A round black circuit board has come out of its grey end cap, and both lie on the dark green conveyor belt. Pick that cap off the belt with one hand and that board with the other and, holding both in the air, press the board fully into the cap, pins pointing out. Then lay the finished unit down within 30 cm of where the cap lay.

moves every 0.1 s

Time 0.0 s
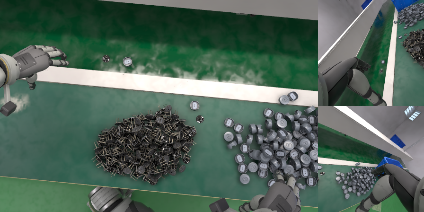C581 R547653234500600500577500564081t513490603i518589604m503590605r489590602l476588586e582614159 L430681300500600500423500436081t513510603i518411604m503411605r489410602l476412586e371666226

hold
Lm500501500
Li498500500m500516499r500509501l500502501
R500500500 Li497500500m500537488r500536496l502520506
Li496500500m501547468r502554473l505545497
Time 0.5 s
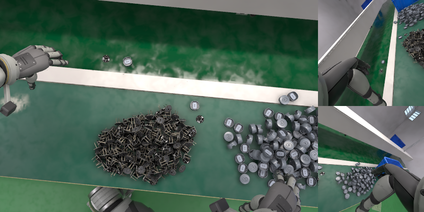C581 R547653234500600500577500564081t513490603i518589604m503590605r489590602l476588586e582614159 L430681300500600500423500436078t513510603i516411604m503429603r489423603l477418588e371666226

Li497500500m502535463r502544457l506551473
Lr502520462l504533460
hold
Lm500501494l500500488
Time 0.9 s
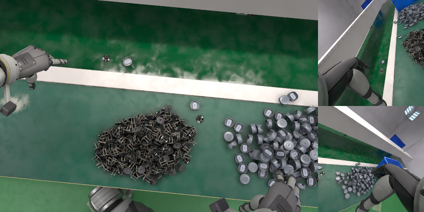C581 R547653234500600500577500564081t513490603i518589604m503590605r489590602l476588586e582614159 L430681300500600500423500436060t513511603i513411604m505464566r491467559l482468553e371666226

Lr500500498l500499497
Rm500499500 Lm500500497r500500498l500499498
Ri498500500m500484499r500491501l500498501 Ll500500498
Ri496500500m500463488r500464495l502480506 Lr500500498
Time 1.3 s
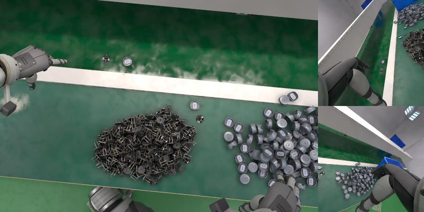C581 R547653234500600500577500564081t513490603i517589604m503585605r489588602l476587586e582614159 L430681300500600500423500436061t513511603i513411604m505464563r491467557l482467551e371666226

Ri496500500m501453468r502446473l505455497
Ri497500500m502465463r502457456l506449473
Rl503468461 Lr500499499
Rm501496489l502490471
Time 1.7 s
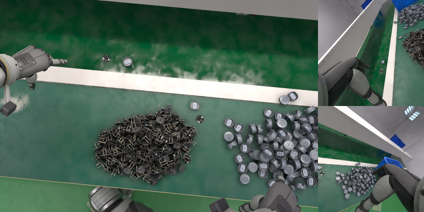C581 R547653234500600500577500564061t513490603i513589604m505537567r491533561l482532559e582614159 L430681300500600500423500436061t513511603i513411604m505464563r492466555l482468550e371666226

Rm500499494l501499488
Rr500500496l501500495
R499501504501499501500t500503501i500497501m500500497 L502500501500499499500t500496501i500503501
R497503510502498502500t500507501i500493501 L504500503499496498500t500493501i500507501
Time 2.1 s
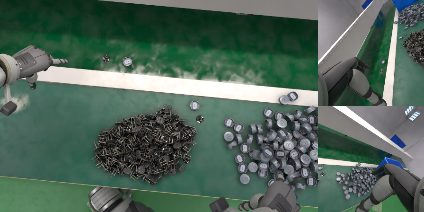C581 R547653234499600501577500564060t513490603i513588604m505536563r491533557l482533551e582614159 L430681300501600500423500436059t513510603i513412604m505464563r492466555l482468550e371666226

R494506519504497504500t500510501i500490501 L507500506498493497500t500490501i500510501
R491509528505496507500t500511500i500490500 L510501509497491496500t500490500i500510500
R489512536507495509500t500511500i500490500 L513501511497489494500t500489500i500510500
R487514543509494510500t500511500i500490500 L515501513496486492500t500489500i500510500
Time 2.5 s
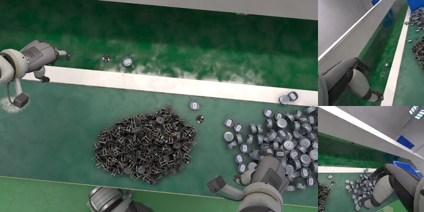C581 R542658248488599509572503570038t513504604i513574605m505537563r491533556l482533551e581619164 L436681304509600496435503424038t513496604i513426605m505464563r492466555l482468550e373667230

R485515547510493511500t500511500i500490500 L517501514496483491500t500489500i500511500
R485515549510492511500t500511500i500489500 L520501516495481491500t500489500i500511500
R485516550510492511500t500502500i500497500r500501499l500500499 L521501516495481490500t500498500i500503500m500500499
R485517550511493512500t500502500i500497500m500500498r500500498l500500498 L521501517495481490500t500497500i500503500m500500498r500500498l501499498
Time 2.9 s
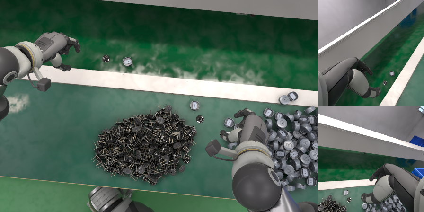C581 R535665271469593520563504578024t513514605i513564605m505537563r491534556l482533550e576629174 L445681311525597493459504409024t513486605i513436605m505464562r492466555l482468550e377670236

R485516549511493512500t500498500m500500499r500500499l500500499 L519501516495481491500t500502500m500499500r500500501l501500500
R485516548510493511500t500503500i500496500m500500501l500500501 L518501514496483492500t500497500i500503500m500500501r500500501
R486514543509493510500t500501500i500499500m500500501l500500501 L515501511497486492500t500499500i500501500m500500501r500500501l500500501
R489512536508494508500t500505499i500496499m500500499r500501499l500500499 L512501509497488494500t500495499i500504499m500500499r500500499l500500499
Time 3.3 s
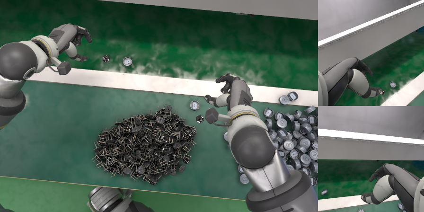C581 R528671291453583528554502584022t513515605i513562605m505537562r491533555l482533550e568639184 L452682317538592495483502402021t513485605i513438605m505463562r492466556l482467550e383673242

R492509527506496506500t500501500i500499500m500501500r500500501l501500500 L509501507498491496500t499499500i499501500m501500500r500501500l500499500
R494506519504498505500t500501500m500500501r500500501 L507500505499494497500t500498500m500500501r500501500l500500501
R496503511503499503500t500503500i500497500m500500499r500500499l500500499 L504500503499497498500t500496500i500503500m500500499r500500499l500500499
R499501504t500501500i499500500m500499500r500501500l500500501 Lt500499500i500501500m499500500r500499500l500501500
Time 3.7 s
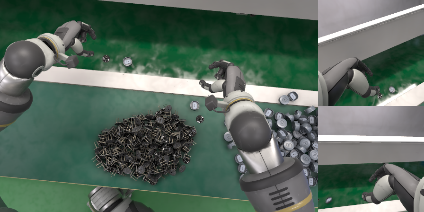C581 R525673298447579531551501586019t513517604i513560605m505537562r492534555l482533550e563643189 L455682319542591496490500400018t513482604i513440605m505463562r492467555l482467550e385674244

Rt500503500i500497500l500501500 Li500499500
Rt499500500i500502500m500500501r500500501l500500501 Li500498500m500500501r500500501l500500501
hold
R500504500t500499500 L500503500
R500511500e505509502 L500509500e504509499
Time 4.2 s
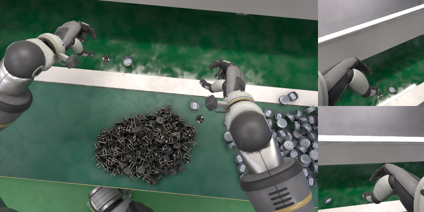C581 R526674298447579531551500586018t512518604i513561605m505536562r492534555l482533550e563643189 L455682319542591496490500400018t513482604i513439605m505463562r492466556l482467550e385674244

R500518501499500501500e511518505 L501517500499500501500e507518499
R502525502e515527507 L502523501e508523498
R503527501499500501500e516530507 L501526501499500501500e507524496
R500528499e515531506 L499527500e507524494
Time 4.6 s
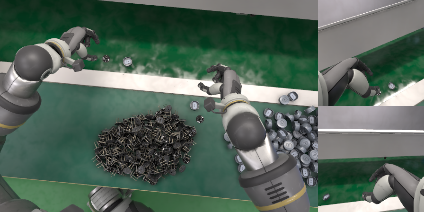C581 R526685298445578530551503586018t513518604i513561605m505536562r492534555l482533550e568654191 L455692319540591494490498400018t513482604i513439605m505463562r492466556l482467550e388684243

R500523500e514529507 L500523500e506521495
R500521501e514529507 L500520500e505519496
R500520500e514528508 L500520500e505518496
R499520500e513529508 L500520500e505518496
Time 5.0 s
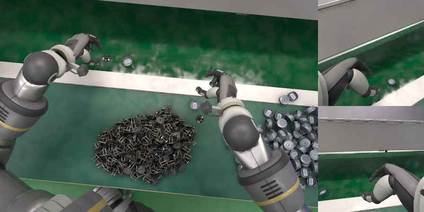C581 R526695298445578530551503586018t513518604i513561605m505536562r492534555l482533550e575668194 L455702319540591494490498400018t513482604i513439605m505463562r492466556l482467550e391693240

R499519500e512529508 L500519500500500500500e505517496
R500518500e512528508 L500519500e504517495
R500517500e512527508 L500518499e504516495
R500518499e511528508 L499519499e504516494
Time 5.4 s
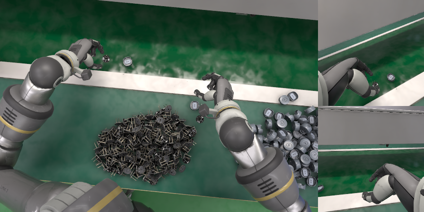C581 R526703298445578530551503586018t513518604i513561605m505536562r492534555l482533550e580680198 L455711319540591494490498400018t513482604i513439605m505463562r492466556l482467550e393700238

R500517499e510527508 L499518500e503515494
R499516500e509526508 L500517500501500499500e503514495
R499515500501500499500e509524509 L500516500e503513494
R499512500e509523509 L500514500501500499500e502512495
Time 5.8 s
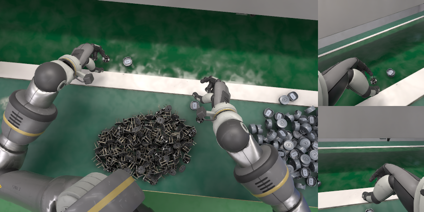C581 R525710298446578530551502586018t513518604i513561605m505536562r492534555l482533550e584692201 L455718319541591495490499400018t513482604i513439605m505463562r492466556l482467550e394706236

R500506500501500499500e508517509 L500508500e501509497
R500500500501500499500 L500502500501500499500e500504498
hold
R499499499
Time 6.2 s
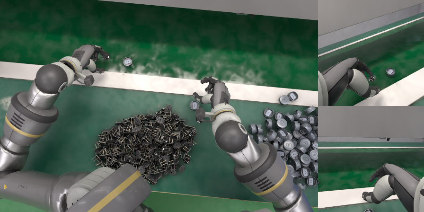C581 R526711298447579532551500586018t513518604i513561605m505536562r492534555l482533550e586696204 L455720319542591497490501400018t513482604i513439605m505463562r492466556l482467550e394708235

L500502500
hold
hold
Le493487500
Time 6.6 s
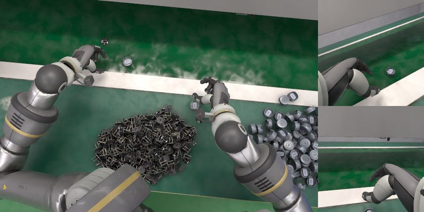C581 R525712298447579531551500586018t513518604i513561605m505536562r492534555l482533550e586696204 L455720319542591496490500400018t513482604i513439605m505463562r492466556l482467550e394708235

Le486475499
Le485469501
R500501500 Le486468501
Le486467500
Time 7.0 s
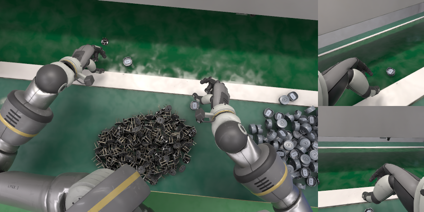C581 R526712298447579531551500586018t513518604i513561605m505536562r492534555l482533550e586696203 L455720319542591496490500400018t513482604i513439605m505463562r492466556l482467550e388696235

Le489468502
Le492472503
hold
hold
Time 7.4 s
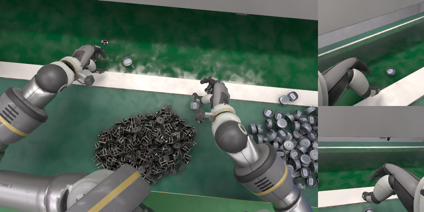C581 R526712298447579531551500586018t513518604i513561605m505536562r492534555l482533550e586696204 L455720319542591496490500400018t513482604i513439605m505463562r492466556l482467550e384685236

hold
hold
L499500508
L498500516499502499500
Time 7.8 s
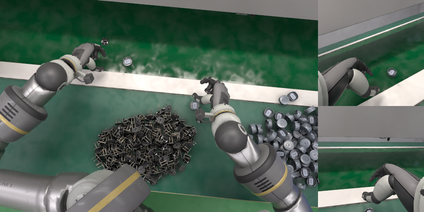C581 R525712298447579531551500586018t513518604i513561605m505536562r492534555l482533550e586696204 L455720321542591496490500400018t513482604i513439605m505463562r492466556l482467550e385685237

L497500525499503499500
L496500530500503500500
L497500526500503500500e503495522
L498500517500502500500e502494515
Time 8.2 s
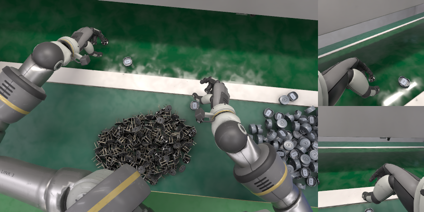C581 R525712298447579531551500586018t513518604i513561605m505536562r492534555l482533550e586696204 L454720333542590493485499401018t513482604i513439605m505463562r492466556l482467550e386683247

L499500509
hold
hold
hold
L500503506t500498500i500501500
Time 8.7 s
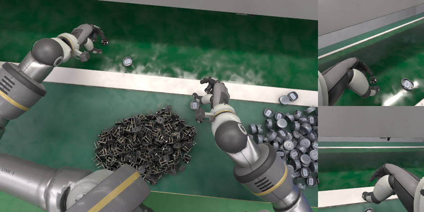C581 R525712298447579531551500586018t513518604i513561605m505536562r492534555l482533550e586696204 L453720334542590493485500401018t513482604i513439605m505463562r492466556l482467550e386683249

L501507514t500495500i500504500
L501511517
L501513516t500496500i500504500
L501513510t500496500i500504500
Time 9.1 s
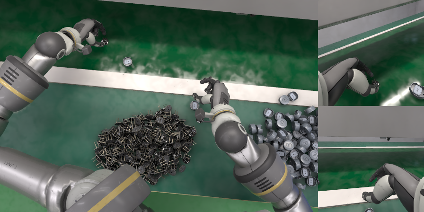C581 R525712298447579531551500586018t513518604i513561605m505536562r492534555l482533550e586696204 L454724341542590493485500401012t513477604i513443605m505463562r492466556l482467550e388683255

L500513504i500504500
L500507501t500500499i499500500
Lt500496499i500504499m500500498r500500498l500500499
L500500500t500500501i500501500m499500500r500499500
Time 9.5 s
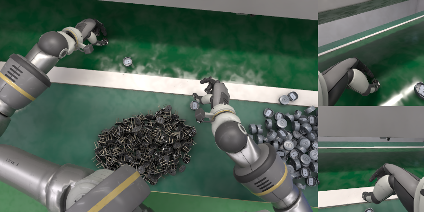C581 R525712298447579531551500586018t513518604i513561605m505536562r492534555l482533550e586696204 L454728342542590493485500401008t513475604i513446605m505463562r492466555l482467550e388684256

Lt500500501m500500501r500499500
Li500499501m500500501r500500501l501500500
Lt500497500i500503500
Lt500494500i500505500
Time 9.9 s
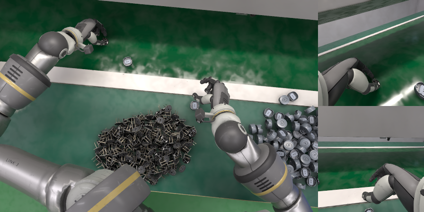C581 R525712298447579531551500586018t513518604i513561605m505536562r492534555l482533550e586696204 L454728342542590493485500401005t513473605i513448605m505464562r492466556l482467550e388684255

Li500505500
Lt500495500i501505500
Lt500495500i501505500
Lt500495500i501505500
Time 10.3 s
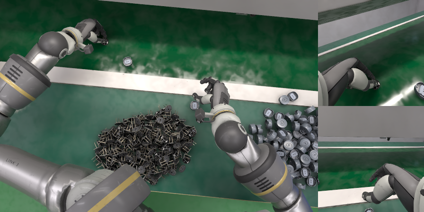C581 R525712298447579531551500586018t513518604i513561605m505536562r492534555l482533550e586696204 L454728342542590493485500401000t513468605i514453606m505463562r492466556l482467550e388684255

Lt500495500i501505500
Lt500495498i500505498m500500499r500500499
Lt500495498i500506498m500500498r500500498l500500498
Lt500493498i500506498m500500497r500500497
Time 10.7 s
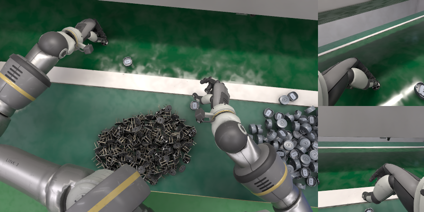C581 R525712298447579531551500586018t513518604i513561605m505536562r492534555l482533550e586696204 L454728342542590493485500401000t513466605i514458605m505463561r492466555l482467549e388684255

Li501504499
Lm500500497r500500498l500499498
L500499500r500499498
L500492500
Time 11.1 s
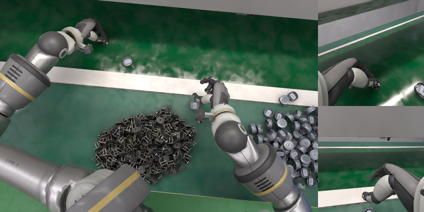C581 R525712298447579531551500586018t513518604i513561605m505536562r492534555l482533550e586696204 L454727342542590493485500401000t513464605i514457605m505463558r492466552l482466546e388684255

L502484499500501500500
L511479495500502500500
L523477491500503500500
L538485486500505500500
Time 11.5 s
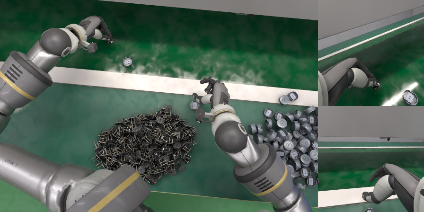C581 R525712298447579531551500586018t513518604i513561605m505536562r492534555l482533550e586696204 L461718339542590492482500402000t512464605i515457605m505463558r492465551l482466546e389682257

L549495481500507500500
L555500478500507500500e510493525
L556500478500507500500e512492529
L556500477499508500500t502493498e516493533
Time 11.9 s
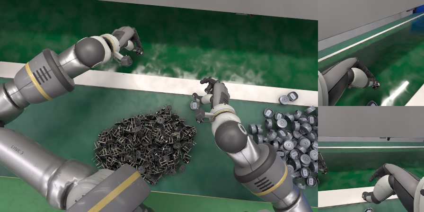C581 R526712298447579531551500586018t513518604i513561605m505536562r492534555l482533550e586696204 L482718330541591488472500404000t512464605i515457605m505463558r492465551l482466546e393680267

L554500478500508500500e519491536
L549505480500506500500e522489533
L541510484500505499500e521489529
L523516491500503499500
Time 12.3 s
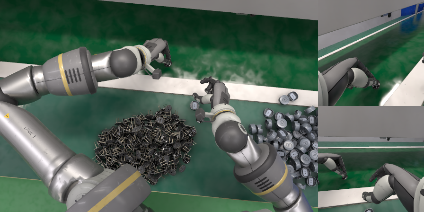C581 R526712298447579531551500586018t513518604i513561605m505536562r492534555l482533550e586696204 L505721321540590484462500407000t513464605i515457605m505463558r492465551l482466546e402676282

L507520496
L501519499
L501512500500501500500
L500506501
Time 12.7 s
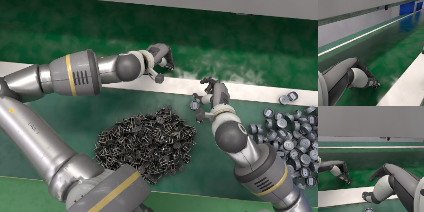C581 R526712298447579531551500586018t513518604i513561605m505536562r492534555l482533550e586696204 L506728321539590483461500408000t513464605i515457606m505463558r492465551l482466546e404675284

L499502500
L499501500
hold
hold
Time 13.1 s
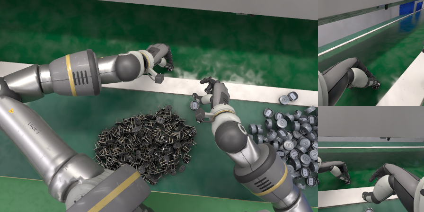C581 R525712298447579531551500586018t513518604i513561605m505536562r492534555l482533550e586696204 L505728321539590483461500408000t513464605i514457606m505463558r492465551l482466546e404675284

hold
Lt500497499i500502499
Lt499500500i500499500
Lt500501500
hold
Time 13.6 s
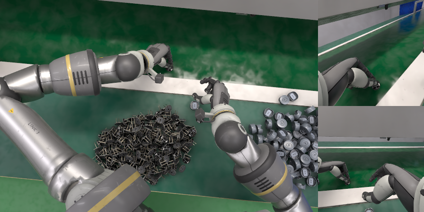C581 R525712298447579531551500586018t513518604i513561605m505536562r492534555l482533550e586696204 L505728321539590483461500408000t513465605i514457605m505463558r492465551l482466546e404675284

Lt501500499i500498500
Lt500500499i499497501
Lt500504499i499492500
Lt500508499i499488499m500500502r500500502l500500501
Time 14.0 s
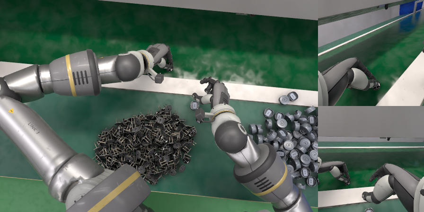C581 R525712298447579531551500586018t513518604i513561605m505536562r492534555l482533550e586696204 L505728321539590483461500408000t513467605i514455606m505463558r492465551l482466546e404675284

Lt500511500i499488499m500500503l500501502
Lt500511500i499490500m500501503l500501502
Lt499510500i499491500m500500502r500500502l500501502
Lt499510500i499491500m500500502
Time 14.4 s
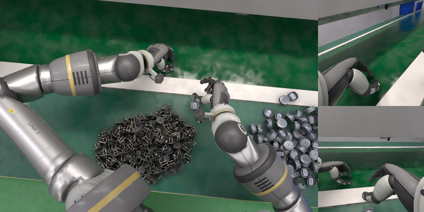C581 R525712298447579531551500586018t513518604i513561605m505536562r492534555l482533550e586696204 L505728321539590483461500408014t513480604i513442605m505464561r492465553l482467548e404675284

Lt500511500i500490500l500500502
Lt500510500i500491500r500501501
hold
hold
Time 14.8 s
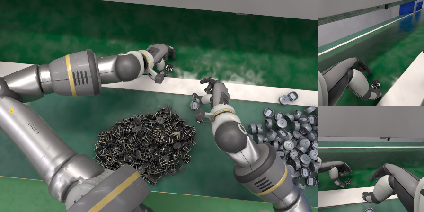C581 R525712298447579531551500586018t513518604i513561605m505536562r492534555l482533550e586696204 L505728321539590483461500408031t513491604i513431605m505464562r492466555l482467550e404675284

hold
hold
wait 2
L500496500
L500489500
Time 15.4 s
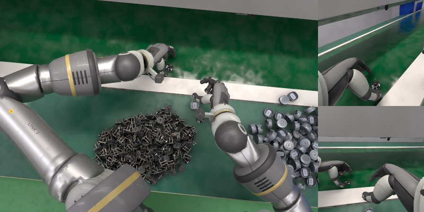C581 R525712298447579531551500586018t513518604i513561605m505536562r492534555l482533550e586696204 L505727321539590483461500408033t513492604i513430605m505464562r492466555l482467550e404675284

L497481500
L492473499500499500500
L479475498499499498500
Re500500500 L461485497498499496500e473513458
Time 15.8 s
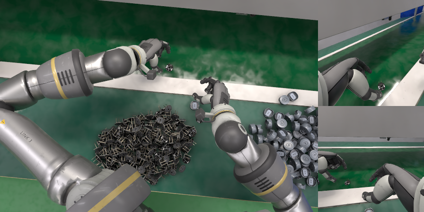C581 R526712298447579531551500586018t513518604i513561605m505536562r492534555l482533550e586696204 L501718320541590483462500407033t513492604i513430605m505464562r492466555l482467550e399677278

R496501503 L449494496498499495500e470514446
R490504507 L447499495498499495500e474512444
R482508513 L452504496498499496500e481507451
R472511520e480497522 L460508497499499497500e487504461
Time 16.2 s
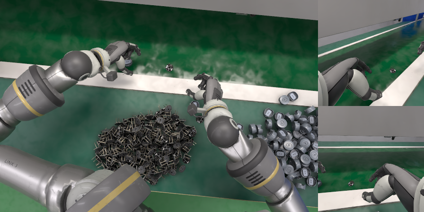C581 R521713301447579531551500586018t513518604i513561605m505536562r492534555l482533550e583697207 L479716318547586481464500407033t513492604i513430605m505464562r492466555l482467550e388682255

R467514523e479485527 L470510498499499498500
R467513523e478482527 L479508499499499498500
R473512520e477491521 L488505499
R481509514e481499514
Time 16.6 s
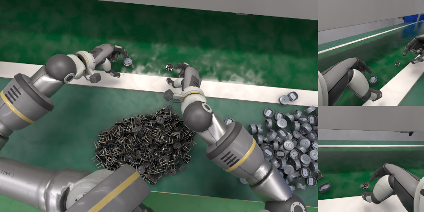C581 R507720311447579531551500586018t513518604i513561605m505536562r492534555l482533550e573691218 L469720318550585481465500406033t513492604i513430605m505464562r492466555l482467550e386684246

R489505508500500500500e488501508
R495502503e495502503
hold
hold
